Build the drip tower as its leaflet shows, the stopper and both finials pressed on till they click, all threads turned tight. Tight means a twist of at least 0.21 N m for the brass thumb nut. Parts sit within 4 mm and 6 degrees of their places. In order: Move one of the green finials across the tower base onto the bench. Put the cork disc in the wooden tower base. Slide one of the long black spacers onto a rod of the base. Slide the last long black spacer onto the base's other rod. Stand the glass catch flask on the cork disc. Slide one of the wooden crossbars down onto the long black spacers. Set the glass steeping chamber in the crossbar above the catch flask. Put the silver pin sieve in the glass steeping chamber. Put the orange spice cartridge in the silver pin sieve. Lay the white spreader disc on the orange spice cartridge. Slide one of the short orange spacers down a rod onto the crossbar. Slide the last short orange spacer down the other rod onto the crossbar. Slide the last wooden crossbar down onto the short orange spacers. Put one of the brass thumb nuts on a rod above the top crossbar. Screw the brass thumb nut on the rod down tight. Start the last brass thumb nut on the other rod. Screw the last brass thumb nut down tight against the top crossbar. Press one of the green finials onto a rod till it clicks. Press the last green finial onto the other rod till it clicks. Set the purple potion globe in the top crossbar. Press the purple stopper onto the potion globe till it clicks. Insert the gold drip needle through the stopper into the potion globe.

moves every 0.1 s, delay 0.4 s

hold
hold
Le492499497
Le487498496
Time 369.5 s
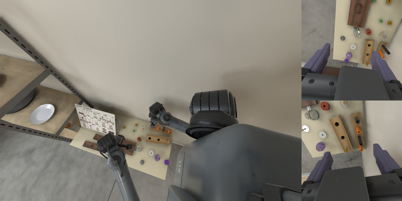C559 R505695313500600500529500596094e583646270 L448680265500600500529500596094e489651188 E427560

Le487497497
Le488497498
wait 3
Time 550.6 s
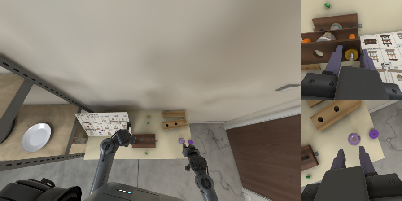C566 R568704248508591541598500482033e578629139 L465695256500600500404500526042e440640176 E511566

L500500500500450500500
L500500500500450500500
L500500499500450500500
L500500499500450500500
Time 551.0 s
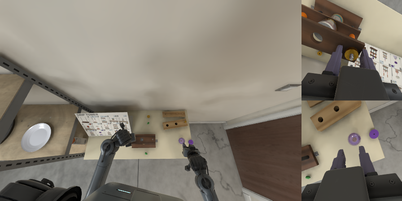C566 R568704248508591541598500482033e578629139 L465695256500600500406500466042e435641176 E511566

L500500500500450500500
L500500501500451500500
L500500500500451500500
L500500500500450500500
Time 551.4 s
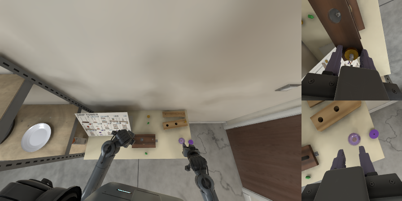C566 R568704248508591541598500482033e578629139 L465695256500600500464500407042e425640177 E511566

L500500500500450500500
L501500500500450500500
L500500500500450500500
L500500500500451500500
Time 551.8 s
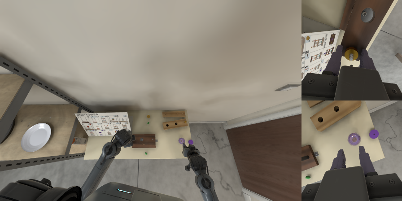C566 R568704248508591541598500482033e578629139 L465695256500600500538500408042e419640179 E511566

L500500500500451500500e491500506
L500500500500450500500
L500500500500450500500
L500500500500450500500
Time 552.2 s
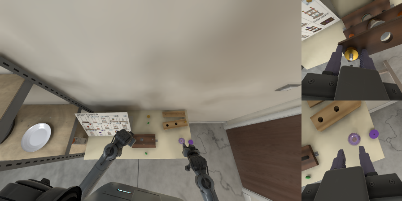C566 R568704248508591541598500482033e578629139 L465695256500600500587500451042e415640181 E511566

L500500500500450500500
L500500500500455500500
L500500500500474500500
L500500500500492500500
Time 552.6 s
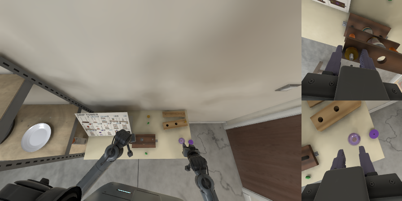C566 R568704248508591541598500482033e578629139 L465695256500600500594500534042e409640186 E511566

L500500500500499500500
L500500500500500500460
L500500500500500500460
L500500500500500500460
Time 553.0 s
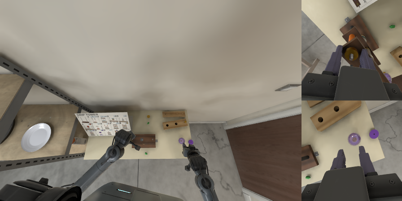C566 R568704248508591541598500482033e578629139 L465695256500600500572500570042e407640188 E511566

L500500500500500500460
hold
hold
L500500500500505500500
L500500500500523500500
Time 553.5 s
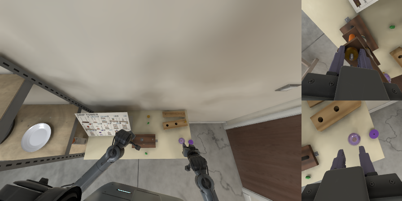C566 R568704248508591541598500482033e578629139 L465695256500600500571500570030e406640188 E511566

L500500500500541500500
L500500500500548500500
L500500500500548500500
L500500500500548500500
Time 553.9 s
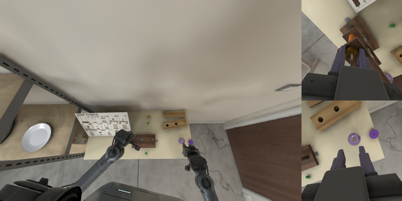C566 R568704248508591541598500482033e578629139 L465695256500600500581500559029e407640187 E511566

L500500500500549500500
L500500500500549500500
L500500500500548500500
L500500500500548500500
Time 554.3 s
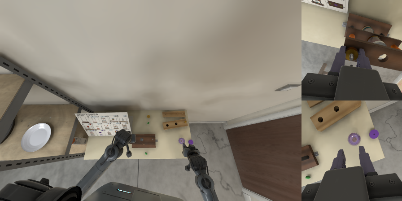C566 R568704248508591541598500482033e578629139 L465695256500600500600500499029e410640184 E511566

L500500500500549500500
L500500500500549500500
L500500500500549500500
L500500500500549500500
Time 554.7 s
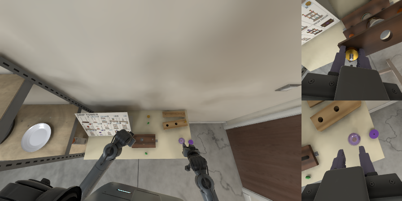C566 R568704248508591541598500482033e578629139 L465695256500600500573500432029e415640181 E511566

L500500500500548500500
L500500500500548500500
L500500500500544500500
L500500500500527500500
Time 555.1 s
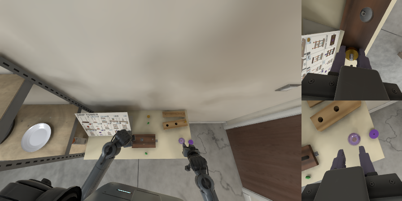C566 R568704248508591541598500482033e578629139 L465695256500600500497500400028e422640177 E511566

hold
hold
L500500500500505500500
L500500500500523500500e511501499
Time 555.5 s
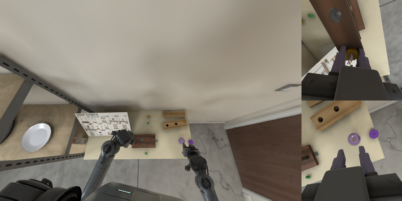C566 R568704248508591541598500482033e578629139 L465695256500600500445500417027e427640176 E511566

L500500500500543500500
L501500500500552500500
L500500500500550500500
L500500500500532500500
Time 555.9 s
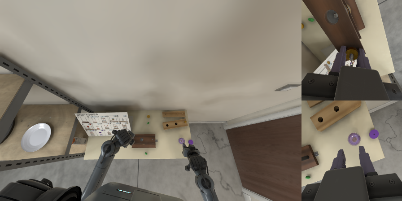C566 R568704248508591541598500482033e578629139 L465695256500600500432500426028e429640176 E511566

hold
hold
hold
L500500500500500500516
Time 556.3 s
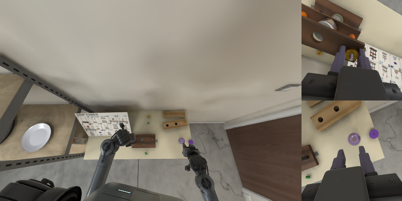C566 R568704248508591541598500482033e578629139 L465695256500600500402500483028e436640176 E511566

hold
hold
hold
hold
hold
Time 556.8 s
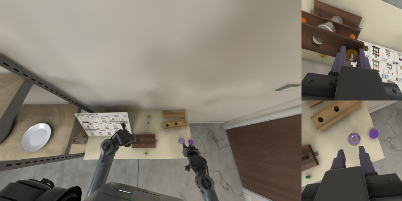C566 R568704248508591541598500482033e578629139 L465695256500600500401500485031e436640176 E511566

L500493500500499500507
L500481500
L500478506500497500500e519499499
L500483518500492500500e512505512
L502493531500487500500e507512526
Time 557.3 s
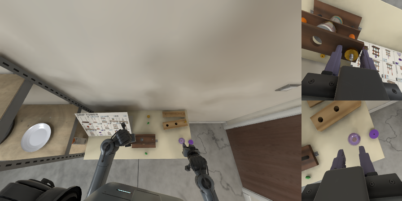C566 R568704248508591541598500482033e578629139 L465695256500600500401500484044e436641176 E511566

R500500501 L508507538500483500500e502515538
L512518539500482501500
L515523538500482501500
L518525536501482500500
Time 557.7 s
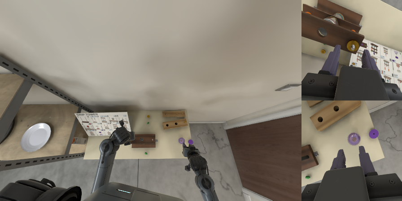C566 R568704248508591541598500482033e578629139 L465686261501600500403501475051e444642180 E511566

L520526534501482500500
L521527532500482500500
L522528531500482499500
L522528530501483499500
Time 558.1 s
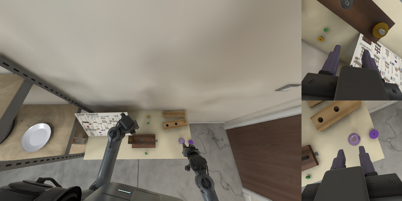C566 R568704248508591541598500482033e578629139 L470693276500600499412499453051e442647194 E511566

L522528530501483500500
L522528531501482500500
L522528531501482499500
L521529530500482499500
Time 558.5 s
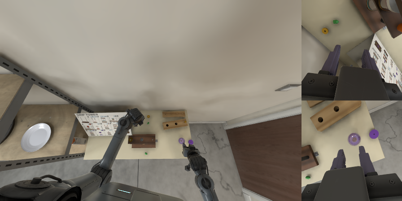C566 R568704248508591541598500482033e578629139 L479705291500600499428499431051e439650212 E511566

L520530530500482499500
L516528525501485500500
L510524516501489500500
L505517507501493499500
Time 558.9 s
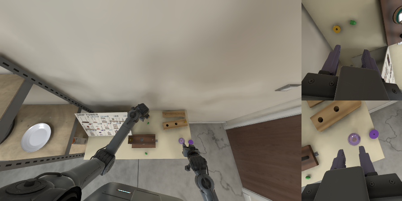C566 R568704248508591541598500482033e578629139 L488718304499600500449500414051e441648229 E511566

hold
L501501500500499500500
hold
hold
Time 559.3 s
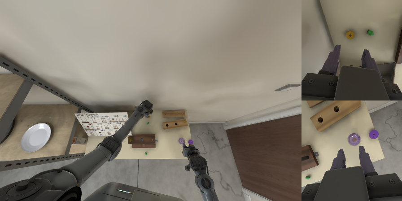C566 R568704248508591541598500482033e578629139 L494731315499600500471499404051e450642245 E511566

R500502500 L500502499e500504498
R500509500e502509500 L500509499e500510498
R500517500e502517501 L500517500e500517499
R500522500e501521501 L500522500e500521500
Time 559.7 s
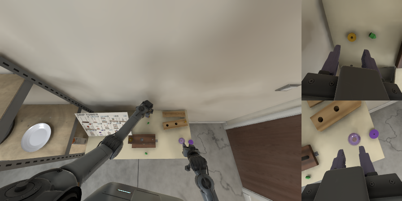C566 R568704248508591541598500482033e578629139 L495732316500600500473500404051e450642245 E511566

R500523500e500522500 L500523500e500521500
R500520500e500520499 L500520500e500521499
R500512500e500514499 L500512500e499516498
L500504500
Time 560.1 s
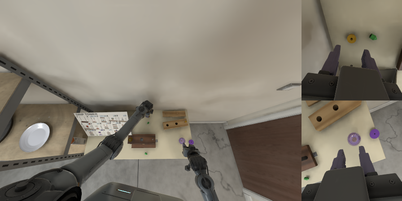C566 R569710250508591541598500481033e578636142 L496738318500600500473500404051e451649248 E511566

hold
hold
hold
hold
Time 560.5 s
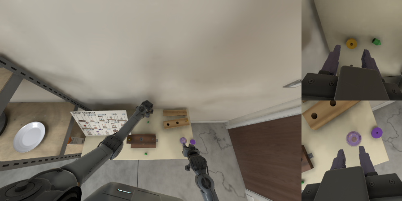C566 R564708251508591541598500481033e573632142 L490735318500600500473500404051e446646247 E511566

L500509500
L501518500
L501522500
L501522500
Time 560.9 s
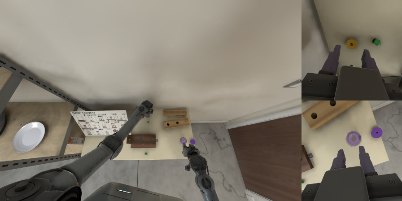C566 R564707251508591541598500481033e574632142 L490735318500600500473500404051e446645248 E511566

L500518500
L500512500
hold
hold
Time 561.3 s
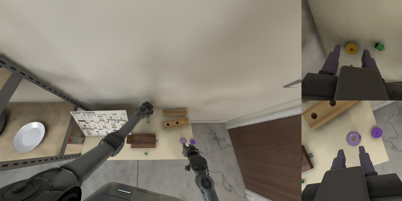C566 R564707251508591541598500481033e573632142 L491743318500600500473500404051e448644251 E511566

L500500500
L500501500500500500460
L500500500501500500460
L500500500501500500460
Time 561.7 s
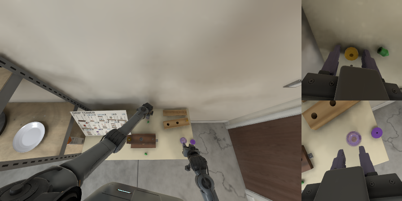C566 R564707251508591541598500481033e574632142 L491747318500600500473500404051e451641255 E511566

L499500499500500500460
L500500500500500500470
hold
hold
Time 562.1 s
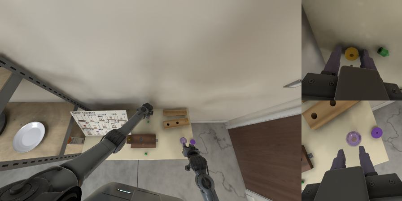C566 R564707251508591541598500481033e574632142 L491747318500600501473501404038e451641255 E511566

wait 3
R500498500 L500498500
R500493500e500492500 L500492500e501492500
R500485500e500483500 L500485500e502482502
R500478500e500478500 L501478501e500478500
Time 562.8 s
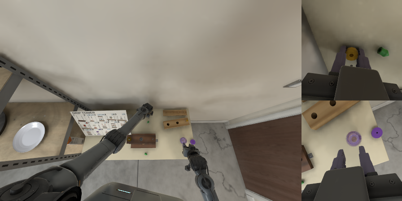C566 R564707251508591541598500481033e574632142 L491747318500600501473501404027e451641255 E511566

R500474500e500478499 L500473500e497482496
R500475500e500478499 L499474499e497482496
R500478500e500479500 L499478500e499480499
R500480500e500480500 L500480501e501479501
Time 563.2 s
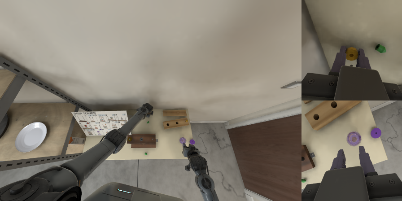C566 R566705252508591541598500480033e575631143 L494745320500600501472501404027e453640257 E511566

R500480500e500480500 L500480501e501479501
R500480500e500480500 L500480500e500479500
R500483500e500480501 L500483500e502478503
R500490500e500485502 L500490500e504480506
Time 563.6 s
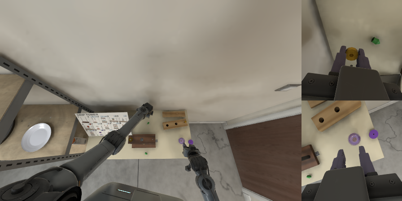C566 R568701248508591541598500482033e578628139 L495741316500600501473501404027e454639250 E511566

hold
hold
hold
L500499500
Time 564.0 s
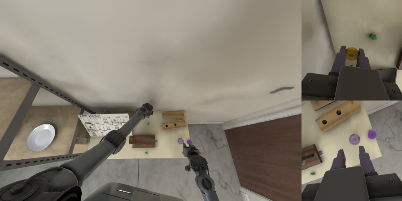C567 R567710251508591541598500481033e577634142 L494750319500600501473501404027e454644255 E511566

hold
L500493498
L501480494
R500500500 L502469486499499500500
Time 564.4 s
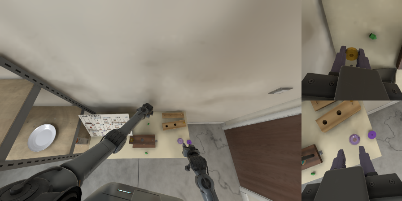C567 R567711251508591541598500482033e577636142 L494751319500600501473501404027e454645255 E511566

L504462475
L506461467500498500500
L507463461
L507464459500498500500
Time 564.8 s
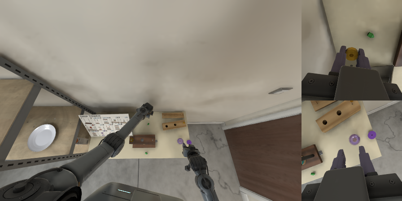C567 R567711251508591541598500482033e577636142 L494744316500600500474500404027e450650247 E511566

L507465459
L507466458499498500500
L507466458
L507466457499498501500
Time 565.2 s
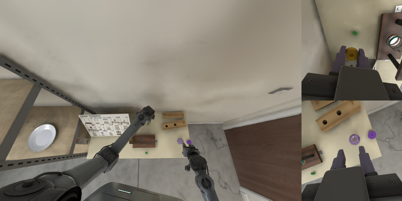C567 R567711251508591541598500482033e577636142 L497729302500600501476501403027e444655233 E511566

L507467458
L507468458499498500500
L507471458
L506480463e486499497
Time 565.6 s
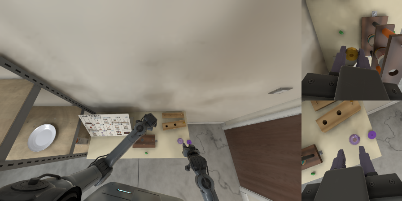C567 R567711251508591541598500482033e577636142 L500713284500600501478501402027e437657220 E511566

L504491474500499500500e489499500
L502503485
L501512492
L501513497
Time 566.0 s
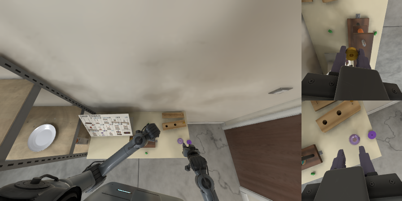C567 R567711251508591541598500482033e577636142 L503700266500600501480501402027e430657214 E511566

hold
hold
hold
hold
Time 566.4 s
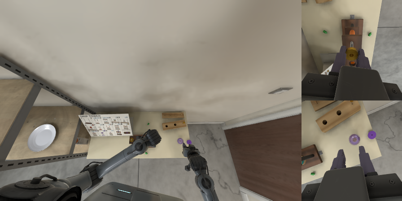C567 R567711251508591541598500482033e577636142 L504702259500600500481500402027e426657213 E511566

L500504500499499501500
L499509500
L500509500
L499506500
L500505501
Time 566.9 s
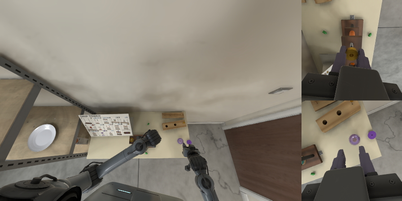C567 R567711251508591541598500482033e577636142 L504703259500600500481500402027e426657213 E511566

L500505500
L500503500
hold
hold
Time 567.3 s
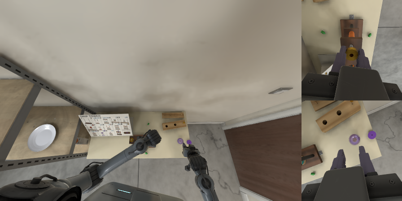C567 R567711251508591541598500482033e577636142 L504706260499600500482500402027e427657213 E511566

hold
L500505500
L500511499
L500511499
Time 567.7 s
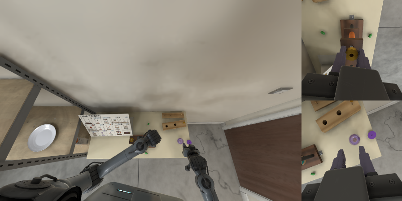C567 R567711251508591541598500482033e577636142 L504708260499600500482499402027e427657213 E511566

L500507500500496500500
L500503500500478500500
L500501500500458500500
L499501499500448500500
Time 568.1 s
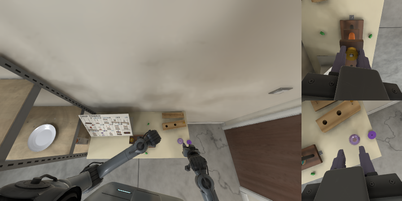C567 R567711251508591541598500482033e577636142 L504711259499600500482499402027e427657213 E511566

L499500499500446500500
L500500500500446500500
L501500500500446500500
L500500500501446500500
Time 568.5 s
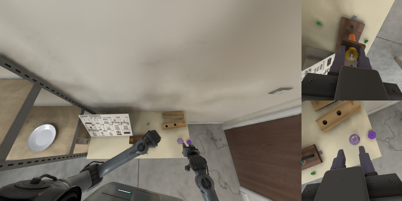C567 R567711251508591541598500482033e577636142 L504712260499600500523500403030e426657214 E511566

L500500500500446500500
L500500501500446500500
L500500501500447500500
L499500500500447500500
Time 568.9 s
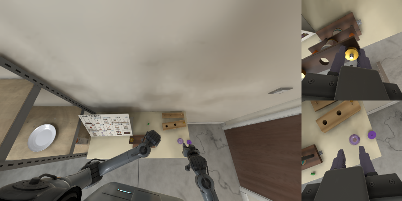C567 R567711251508591541598500482033e577636142 L504712259500600500591500459030e426657218 E511566

L499500500500446500500e506499513
L499500500500446500500
L499500500500447500500
L499500499500447500500e503500506
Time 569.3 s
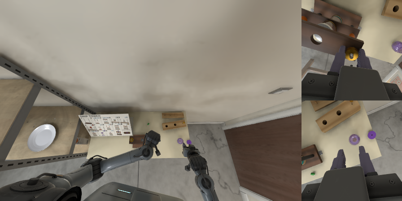C567 R567711251508591541598500482033e577636142 L504712259500600500593500537030e427657222 E511566

L500501499500446500500e500501502
L500501499500446500500e500501501
L500500499500447500500e500500501
L500500499500447500500e501500500
